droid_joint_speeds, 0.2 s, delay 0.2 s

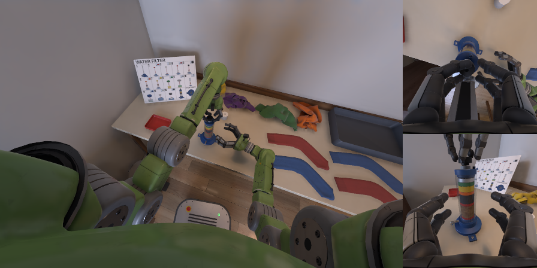R joints 11 -9 24 65 120 -91 16, 525 -40 134, 43 90 0, 90 -43 0, 78, tips 18 -47 147, 18 47 147, -18 47 147, -18 -47 147. L joints -19 9 85 13 50 -135 167, 551 34 228, 1 0 -100, 13 -99 0, 9, tips 19 21 147, 18 -4 139, -18 -20 147, -18 20 147. Torso joints 718. Base. Camera 99 9 790, 52 9 -85, 16 -99 0

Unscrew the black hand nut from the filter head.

[0.00, -0.06, 0.14, -0.08, 0.00, 0.00, 0.01, 0.38, 0.000, 0.000, 0.000, 0.000, 0.000, 0.000, 0.000, 0.000, 0.000, 0.000, 0.000, 0.000, 0.00, 0.08, -0.32, 0.40, 0.27, -0.35, -1.81, 0.62, 0.000, 0.000, 0.000, 0.000, -0.038, 0.004, 0.000, 0.010, 0.001, 0.000, 0.000, 0.000, -0.012, 0.000, 0.001, 0.00]
